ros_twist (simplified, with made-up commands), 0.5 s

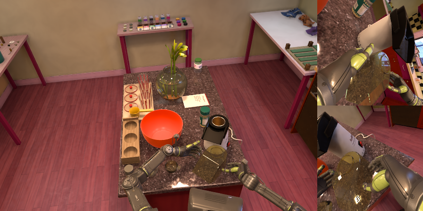R 556 -67 997, 29 82 -49, 80 -49 -34, 50, tips 15 14 124, 21 79 125, 4 80 125, -12 80 122, -27 82 109. L 604 88 1024, -17 -97 -17, -88 7 47, 0, tips 65 -96 79, 23 -80 105, 5 -84 111, -13 -78 106, -31 -68 92. Base. Camera -341 28 2267, 71 23 -66, 24 -97 -7

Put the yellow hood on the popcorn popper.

right_twist: {linear: {x: 0.011, y: 0.020, z: 0.001}, angular: {x: 0.00, y: 0.00, z: 0.00}}
right_gripper: {position: 0.050}
right_thumb: {thumb_x: 0.000, thumb_y: 0.000, thumb_z: 0.000}
right_index: {index_x: 0.000, index_y: 0.000, index_z: 0.000}
right_middle: {middle_x: 0.000, middle_y: 0.000, middle_z: 0.000}
right_ring: {ring_x: 0.000, ring_y: 0.000, ring_z: 0.000}
right_little: {little_x: 0.000, little_y: 0.000, little_z: 0.000}
left_twist: {linear: {x: -0.012, y: -0.022, z: 0.000}, angular: {x: 0.00, y: 0.00, z: 0.02}}
left_gripper: {position: 0.000}
left_thumb: {thumb_x: 0.000, thumb_y: 0.000, thumb_z: 0.000}
left_index: {index_x: 0.000, index_y: 0.000, index_z: 0.000}
left_middle: {middle_x: 0.000, middle_y: 0.000, middle_z: 0.000}
left_ring: {ring_x: 0.000, ring_y: 0.000, ring_z: 0.000}
left_little: {little_x: 0.000, little_y: 0.000, little_z: 0.000}
cmd_vel: {linear: {x: 0.000, y: 0.000}, angular: {z: 0.000}}
